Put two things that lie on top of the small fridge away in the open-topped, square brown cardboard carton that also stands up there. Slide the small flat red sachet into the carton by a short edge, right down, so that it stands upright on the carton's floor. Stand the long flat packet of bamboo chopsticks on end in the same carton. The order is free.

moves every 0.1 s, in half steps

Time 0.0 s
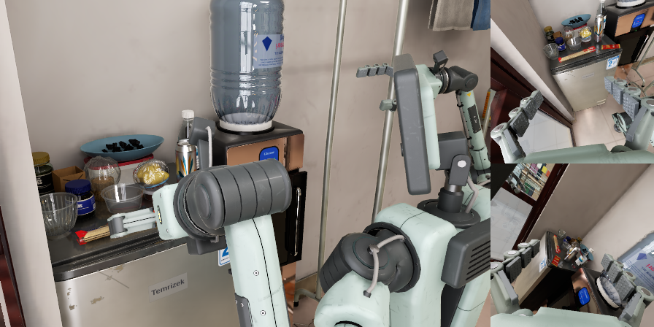C520 R573542488403507477476457587116e673610521 L475565372459550576588501547116e518616304

L500500500500500500460
L503502508501502498460
L507506522502504496460
L518510548502508492500
L528514576502512488460
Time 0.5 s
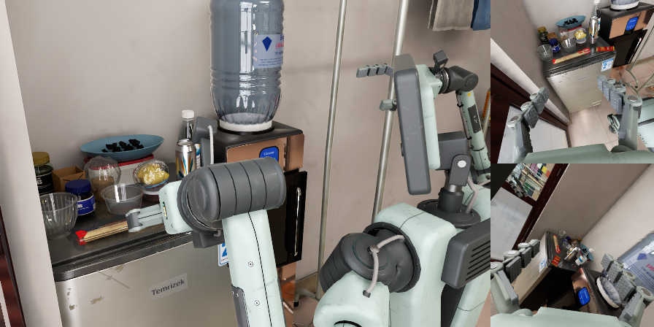C520 R572542488403507477476457587116e673610521 L478567380465550579590497543089e517615304

L539512594503516486464
L548510604502518483500
L553504606500516482500e451460513
L558500606498514483500e434448522
L562496602497512485500e423438536
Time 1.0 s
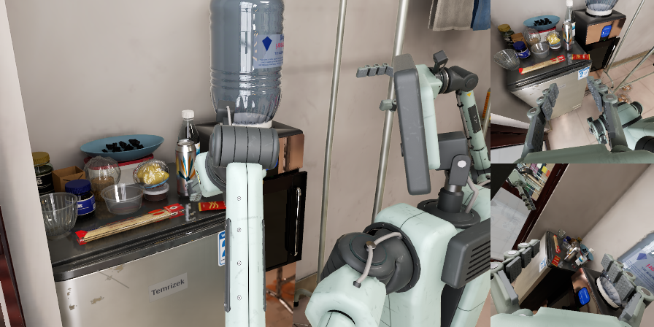C520 R572542488403507477476457587116e673610521 L492569408484555582594483530060e505605307

L564492598494510486500
L559492587491508486500
L552496574490504488500
L543496561491502491500e378470635
L534496547493500492500e380488667
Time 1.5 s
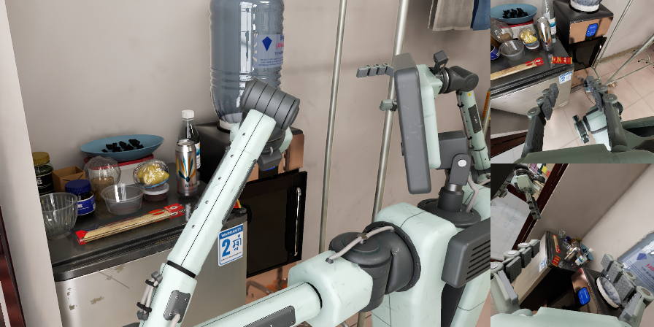C520 R573542488403507477477457587116e673610521 L505568429494564577593475528060e475590331

L530498547493498492500e406484681
L535500554490494493500e439462671
L542502562486490493500e467440643
L543504565483486494500e490426607
L538510565483482494500e505424586
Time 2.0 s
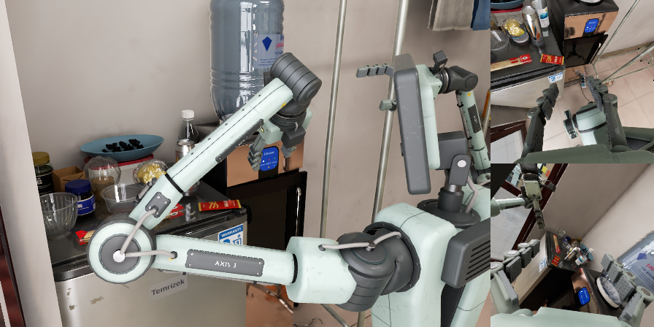C520 R572542488403507477477457587116e673610521 L515568445491574567587473541060e459577373

L535516568482478495500e515424580
L529522571481472497500e522422570
L523528573481468497500e533422567
L516534574482464500500e539424563
L506538571485458503500e547426561
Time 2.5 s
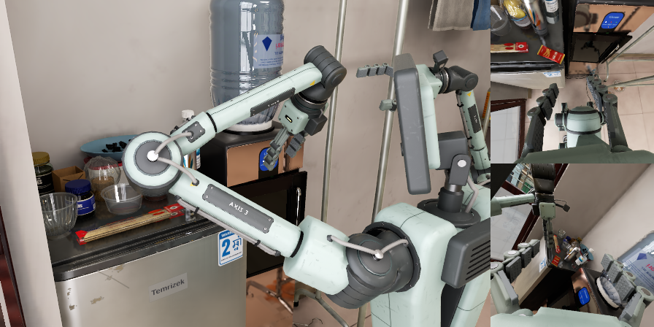C520 R572542488403507477476457587116e673610521 L521576465474585547570483570060e467555394

L498542569487454507500e556426554
L489544564488452510500e566422547
L480546560490450515500e576420544
L472546555494448520500e587424545
L464544547497446523500e590440553
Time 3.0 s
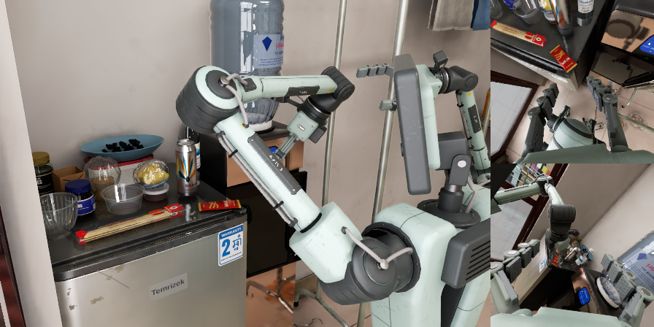C520 R572542488403507477476457587116e673610521 L516588482445582518529499596060e487534409

L461540541498448526500e592452561
L460536533500450530500e583472566
L462530525502454530500e582484563
L468524517502464526500e569490549
L478512509502476517500e543498534
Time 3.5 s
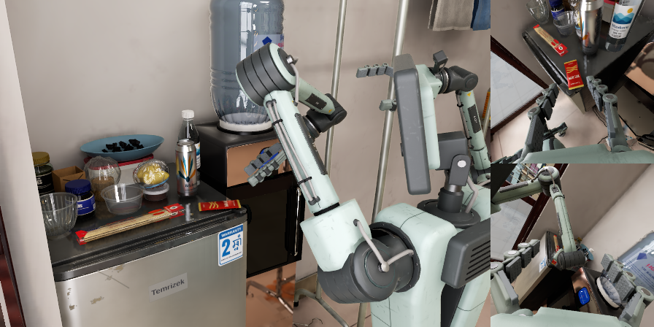C520 R573542489403507477476457587116e673610521 L506596489424564489487501599060e510526427

L487506504502488510500
L495504502501496503500
hold
hold
L500508500
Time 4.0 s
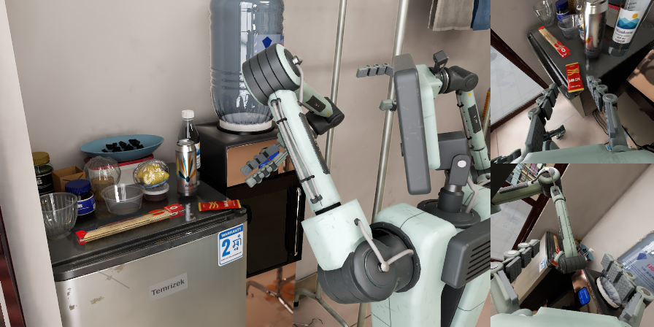C520 R573542488403507477476457587116e673610521 L505596489422562487483500599060e512526429

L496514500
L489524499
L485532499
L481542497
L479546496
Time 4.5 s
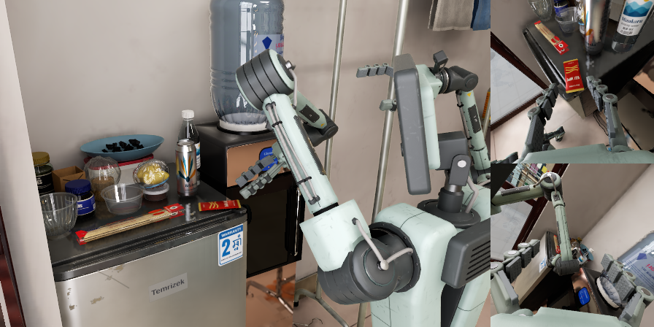C520 R573542488403507477476457587116e673610521 L501605488423562487483500599060e510529431

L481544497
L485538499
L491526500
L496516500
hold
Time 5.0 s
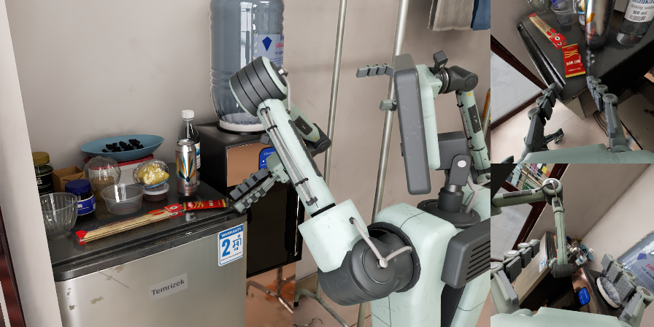C520 R573542488403507477476457587116e673610521 L498613488423562487483500599060e507532433

L498502499
hold
L500500500
hold
L500494500
L500486500
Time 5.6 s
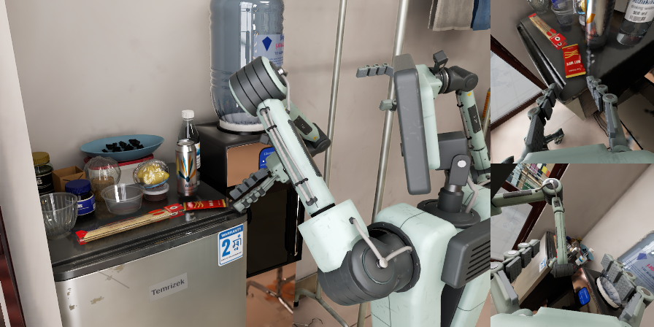C520 R572542489403507477476457587116e673610521 L498612488423562487483500599060e507532433

L497474501
L490468502499500502500
L472480506499498506500
L456500507500498509500
L460520504499498506500
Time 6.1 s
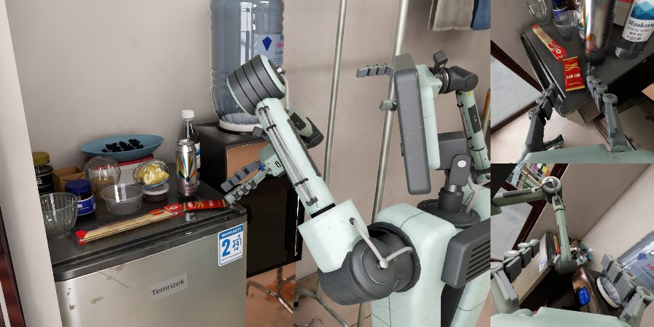C520 R572542489403507477476457587116e673610521 L491608489420559486482500598060e506531431

L475530501
L487526500499500502500
L493518501
hold
hold
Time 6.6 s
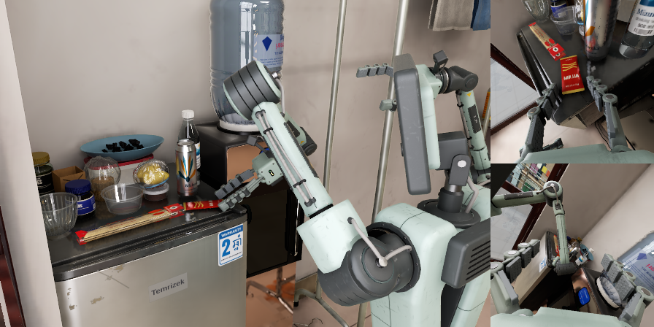C520 R573542488403507477476457587116e673610521 L488613489420558485482500598060e504534433

hold
L500500500500500500479
hold
hold
hold
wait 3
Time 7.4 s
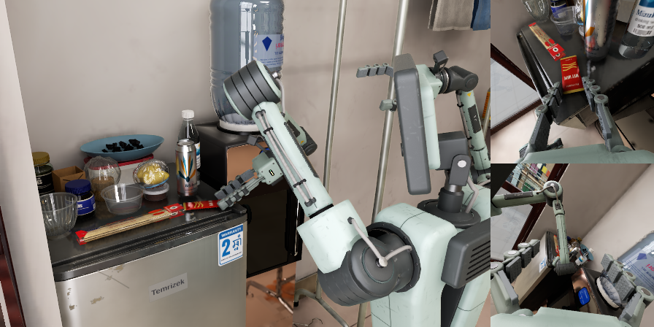C520 R573542488403507477476457587116e673610521 L489613489420558485482500598042e504534433

hold
L499494497
L499480497498502499500
L489460490489510499500
L473442479477522497500e488472449
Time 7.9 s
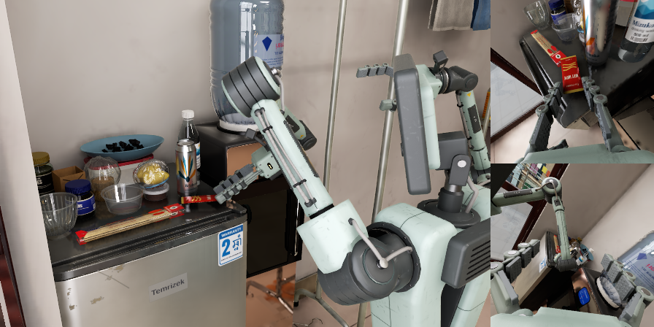C520 R573542489403507477476457587116e673610521 L487607487419557486488507599040e503532430

L457434469466532496500
L450436463457538496500
L442440463452540498500
L441444467449542498500
L441448470450544497500
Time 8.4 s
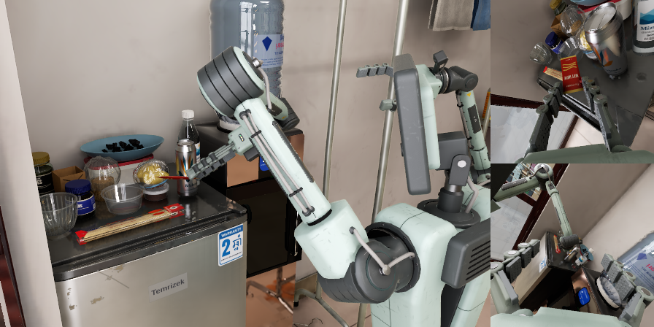C520 R573542489403507477476457587116e673610521 L472590478418556493525547585040e495526409

L442450472450544497500e462508431
L441452474449544498500e456518437
L443456480448544500500e453528442
L444460482450544501500e457534448
L442462486451544499500e465528450
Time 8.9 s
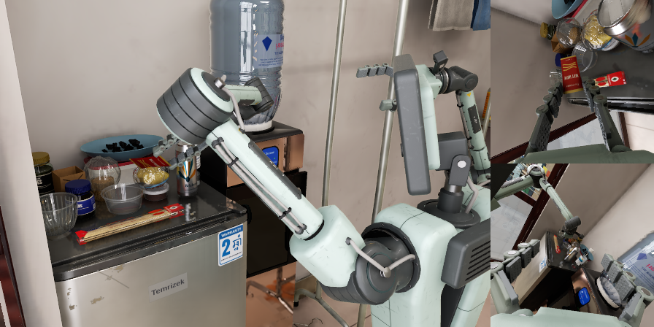C520 R572542489403507477476457587116e673610521 L456577471418557501553576538040e484532391

L442464490451546499500e466532457
L446466492452546502500e468534461
L445470497452548502500e469538468
L445472501452548502500e474532471
L445476503453550503500e476530476
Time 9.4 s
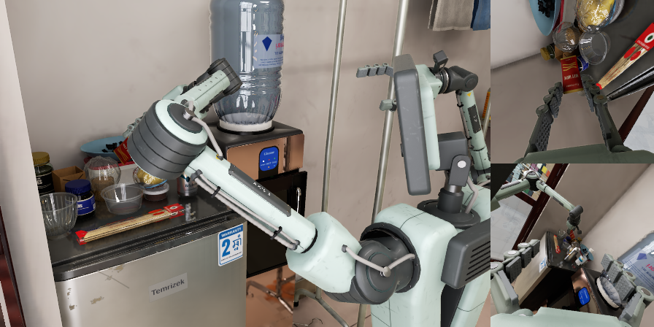C520 R572542488403507477476457587116e673610521 L440569470421560511557579475040e475541381

L447478506455552504500e476532481
L446482508455552504500
L445486510454552506500
L447488511456554507500
L448492514459556506500
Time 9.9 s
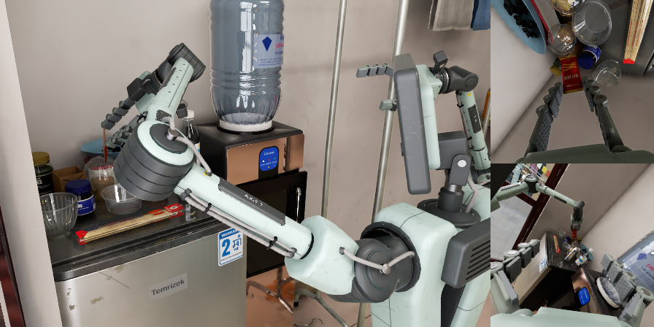C520 R573542488403507477476457587116e673610521 L425564472428565523528558423041e471547377

L450494515461556507500
L450498515461556509500
L450500515463558510500
L451502515466558509500
L451504515468558510500e496508507
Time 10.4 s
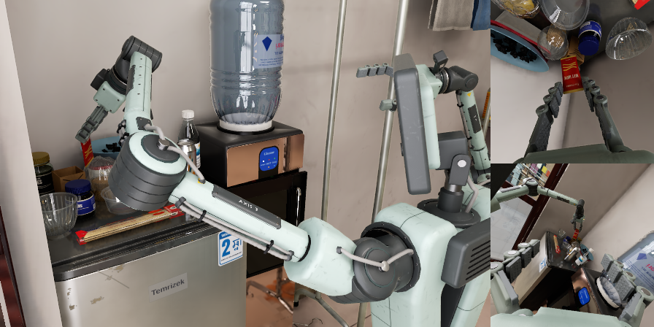C520 R572542488403507477477457587116e673610521 L411564477439571535477527406040e469551378

L452506514469558513500
L455508513472554515500
L460508513476550512500
L468508510481542510500
L478506507487528507500
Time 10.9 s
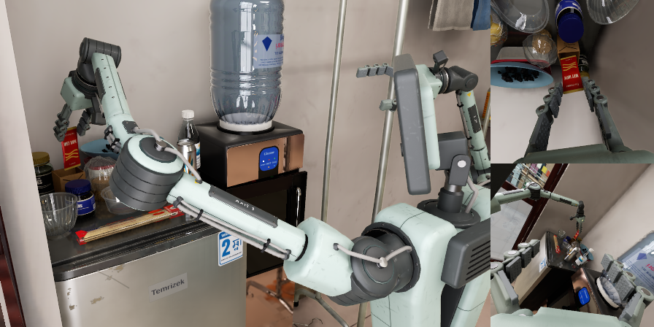C520 R573542489403507477477457587116e673610521 L400566480451575544435502424040e467554383

L489502503493514505500
L497500501
hold
hold
L498502504500502500500
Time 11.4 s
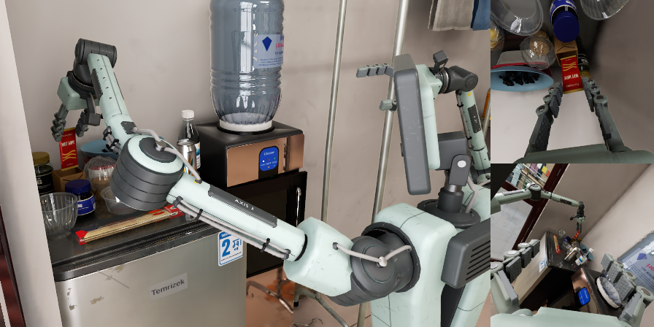C520 R572542488403507477476457587116e673610521 L400567480451575545432500426040e467554384

L495506506500504500500
L491516513498508499500
L489524517498512499500
L491532513
L495540504500504500500
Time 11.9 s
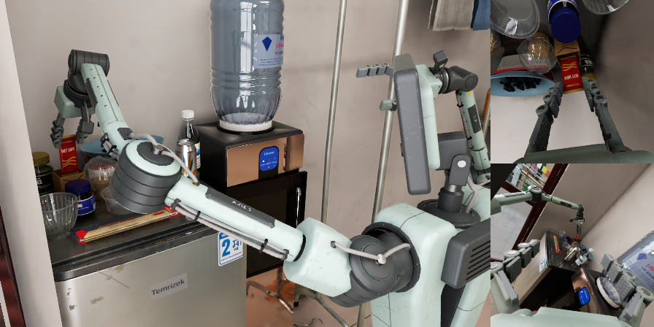C520 R572542488403507477476457587116e673610521 L397573483455576547427499431040e466557386

L500544500
L501548498
L501548498
L501544498e494514486
L500540500e497508489
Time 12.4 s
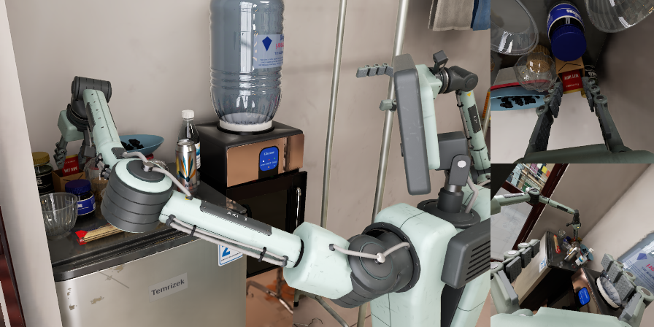C520 R572542488403507477476457587116e673610521 L397586483455576547427499432040e463562382

L501534498
L501524498
L501516498
hold
L500502500
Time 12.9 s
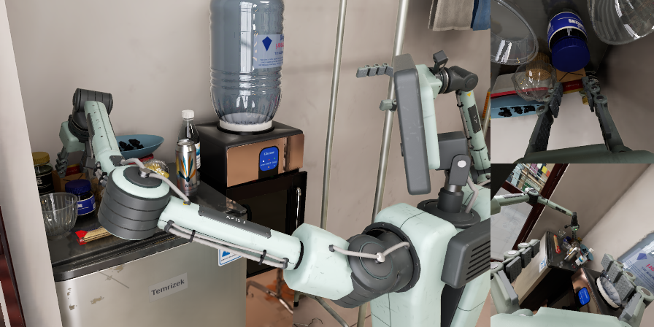C520 R572542488403507477476457587116e673610521 L398590483455576547427499432040e463564380

hold
hold
L500498500500500500508
hold
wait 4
L500492500
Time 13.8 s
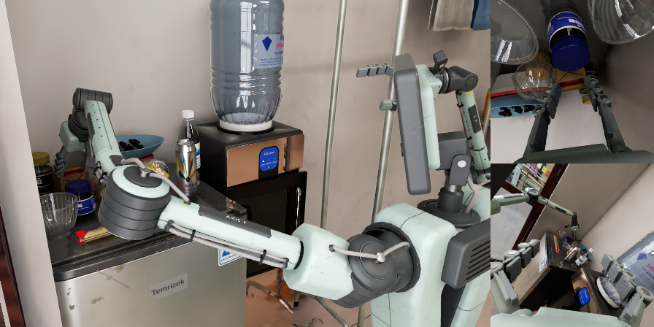C520 R573542488403507477476457587116e673610521 L398590483455576547427499432049e463563380

L500478500
L507468499503488495500
L518466496510468485500
L527470496517450480500
L529480497521440477500
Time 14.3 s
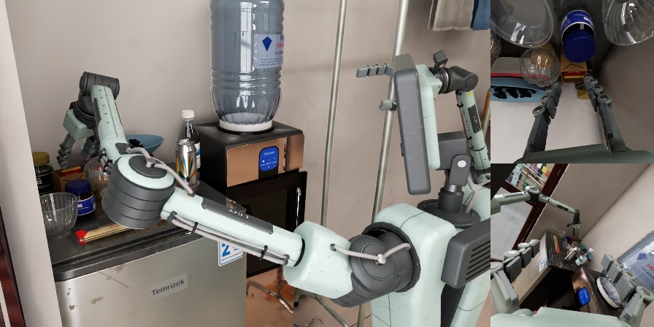C520 R573542488403507477476457587116e673610521 L401583482452577543444511418049e464559381

L528490499523436478506e512474511
L529496497525434477500
L529496497527432478500
L527498496526432480500
L530500495528432481500
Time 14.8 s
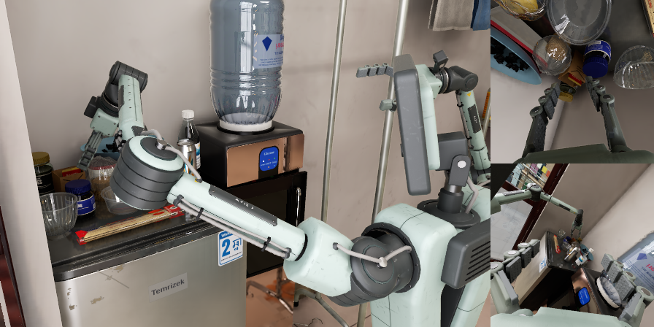C520 R572542489403507477476457587116e673610521 L409581481445578529507539408055e467554385

L530502495532432483500
L529502492532432485500e511480510
L529502492531432487500
L530502491533432488500
L528506490534430491500
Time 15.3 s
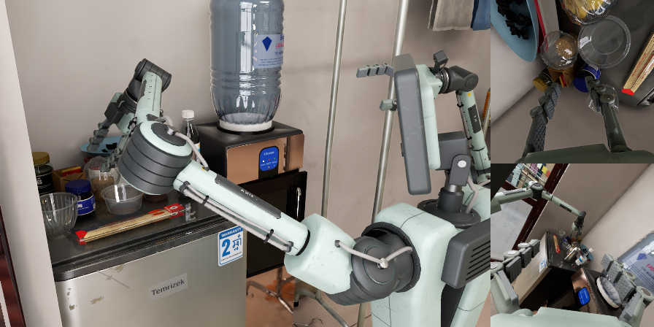C520 R573542489403507477476457587116e673610521 L417582479441579516563558447055e469550387

L529506488536430492500
L529506488535430493500
L528506485536430496500
L528508485537432499500e508488506
L527510482538432501500e508488506
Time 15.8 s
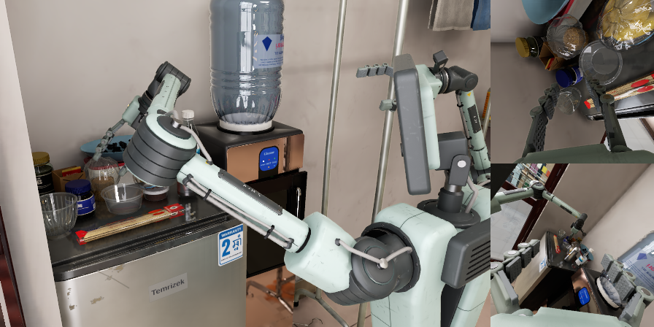C520 R572542489403507477476457587116e673610521 L425583476438578503577561518055e471547390

L527512482538430501500e505492507
L525514482538430501500e504496509
L525516482538432504500e504496509
L525516482537432508500
L524516481537432508500
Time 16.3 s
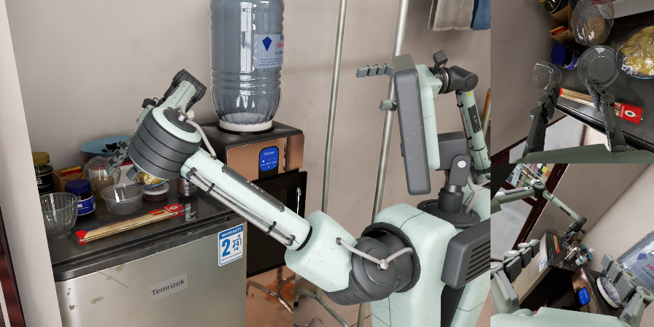C520 R573542488403507477476457587116e673610521 L432587470437577489541545579055e472546392

L524520481538432509500
L522522480537430510500
L523522482537432512500
L522524484536432514500e503498515
L520524483535434516500
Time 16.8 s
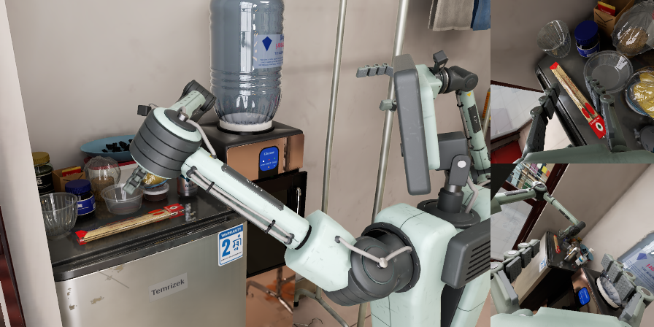C520 R572542488403507477476457587116e673610521 L439593465439576476478513597055e472546395

L517522484531438514500
L514520487526450511500
L509512491518466509500
L506506497509482505500
L503504499504492502500
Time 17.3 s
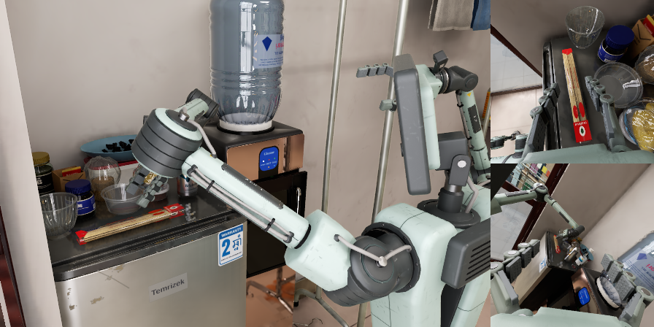C520 R573542488403507477476457587116e673610521 L442597462443576468442491581055e472547397

hold
L500500500
hold
L500502500500502500492
L498510499
L496522498499500502500
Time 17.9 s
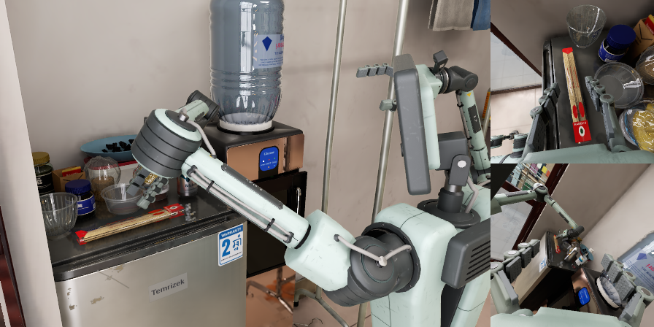C520 R573542488403507477476457587116e673610521 L442598462443575468441490580055e472548397

L495538497
L493544496499500502500
L488544494
L486538493e493510496
L489524494
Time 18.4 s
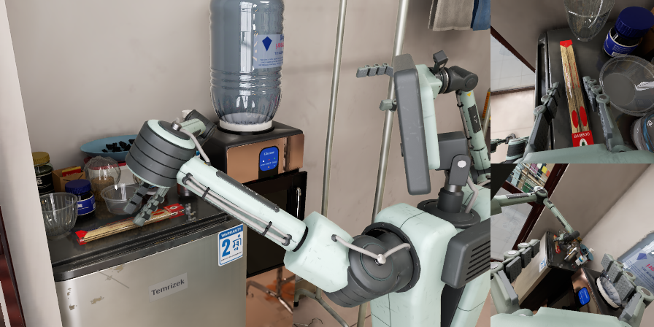C520 R572542489403507477476457587116e673610521 L439610461442574467441490580047e469552397

L495512497
hold
hold
hold
L500500500500500500483
L500500500
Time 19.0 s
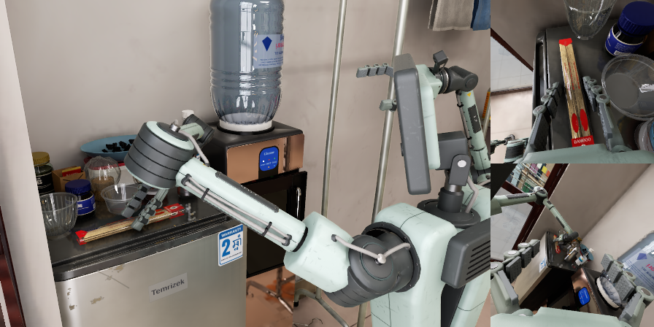C520 R572542488403507477476457587116e673610521 L439611461442574467441490580047e469552397

hold
hold
hold
hold
L500498500
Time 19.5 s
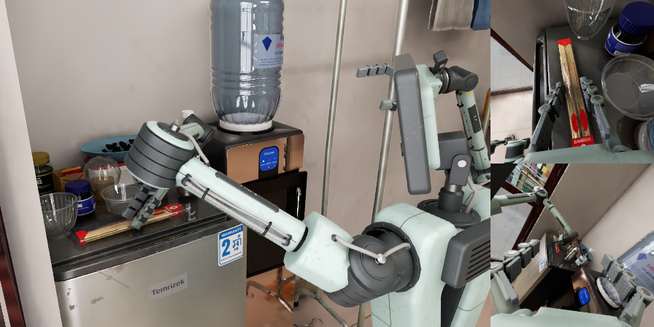C520 R573542488403507477476457587116e673610521 L439611461442574467441490580034e469552397

L500486500500500500494
L503470499497504501500
L514454498487524495500
L526444498475544492500
L529446497465556489500
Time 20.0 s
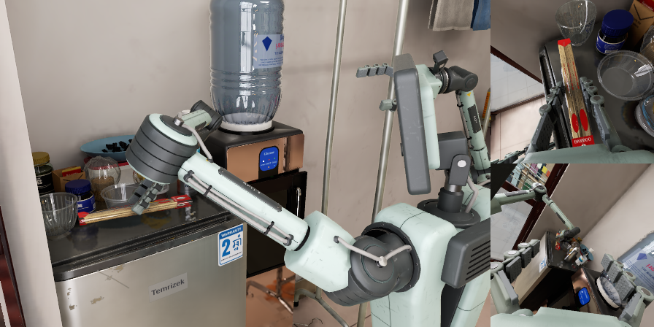C520 R573542488403507477476457587116e673610521 L442600460438573471462504592034e470549394

L526452498459562488500
L521458499455564490500e514476482
L516458499454562492500e514478482
L511460501453562491500e510484480
L502462501453562491500e508488480
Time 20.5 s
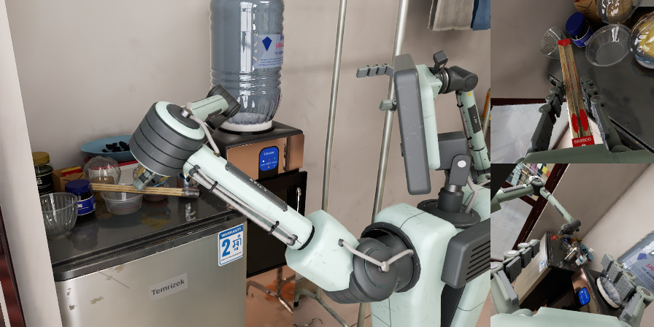C520 R572542488403507477476457587116e673610521 L447589460430569481521545587034e474543389

L495462502454560494500e507488481
L490460506454558497500
L483460507454556498500
L476460508454554498500
L469460509453554500500
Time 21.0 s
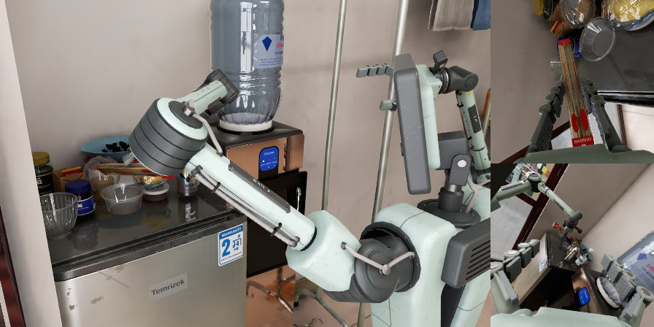C520 R572542488403507477476457587116e673610521 L442578462425565491558572537034e475541384

L465460511453554500500
L460462513454552501500
L454462515455552504500
L451462517455552504500e492512494
L450462519455550504500
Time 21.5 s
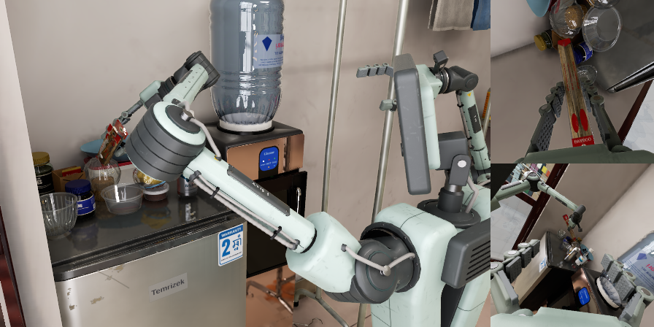C520 R573542488403507477476457587116e673610521 L430567466422563501561575473034e475542381

L449466521457550505500e488516501
L449468521457552505500e486520502
L446472522458552507500
L449474525458552507500
L452476527458552507500
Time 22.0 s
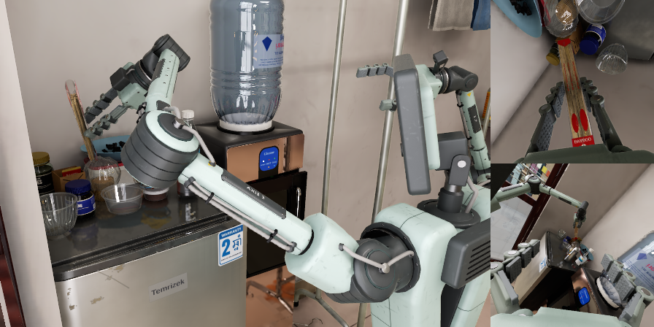C520 R573542488403507477476457587116e673610521 L415559472423563513531554422034e472545382

L456478529460554508500
L460482529461556509500
L463486528460556511500
L466488530462556512500
L469492529465556511500
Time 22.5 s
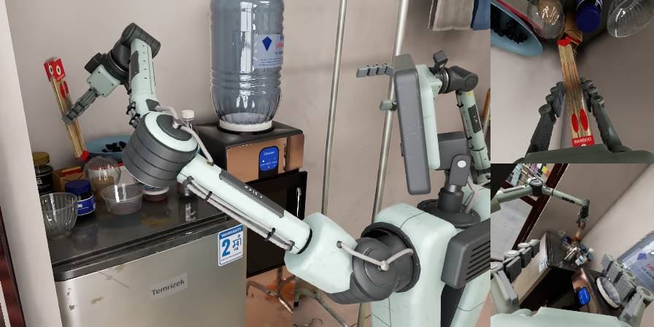C520 R572542489403507477477457587116e673610521 L404555480429565529481521404034e471546386

L473492526467552512500
L478496525471546512500
L485496519481534510500
L492498512488522505500
hold
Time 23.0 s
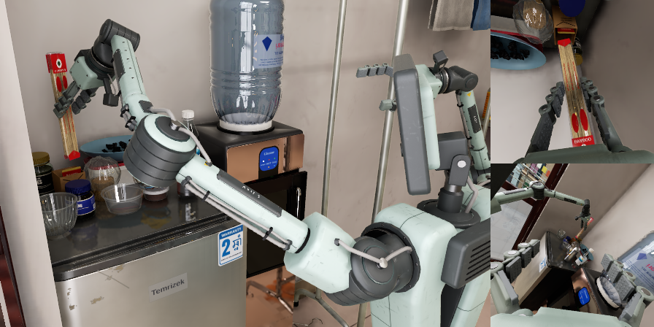C520 R572542488403507477476457587116e673610521 L400554485436567538449500414034e471548390

hold
L500500500499500502500
hold
hold
L496502500500506500500
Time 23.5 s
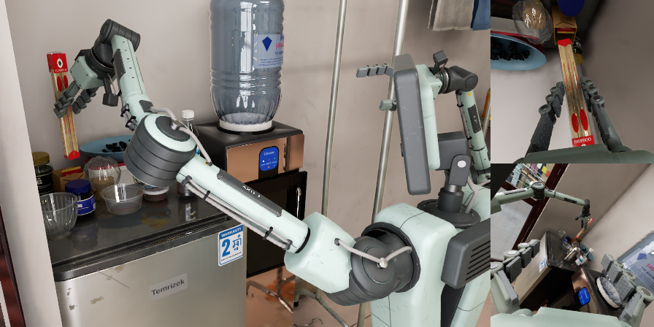C520 R573542489403507477476457587116e673610521 L400554485436566538449499414034e471548390

L489504503500512500500
L479508510501522498500
L475512514502530501500
L475524509502528501500
L480538508502522501500
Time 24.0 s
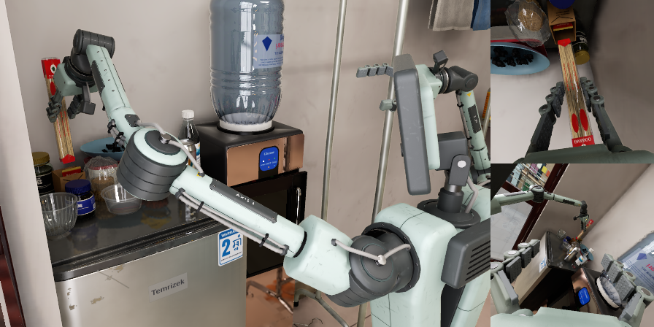C520 R573542488403507477476457587116e673610521 L394559487446566552431500428034e468553390

L490548506500512500500e489520483
L497552501500504500500
L502552501
L500554500
L500552500
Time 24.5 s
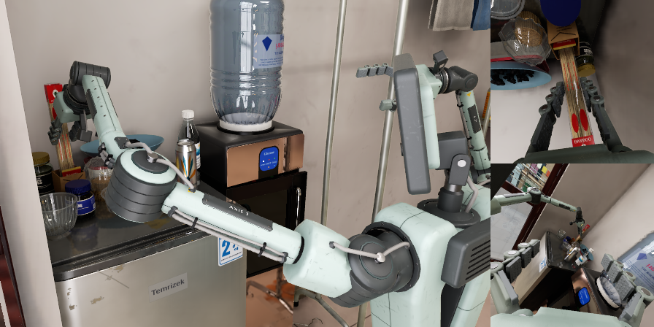C520 R572542489403507477476457587116e673610521 L393573488448566554428500430034e464559385

L501552498
L499548497
L500540500
L500526500
L500516500
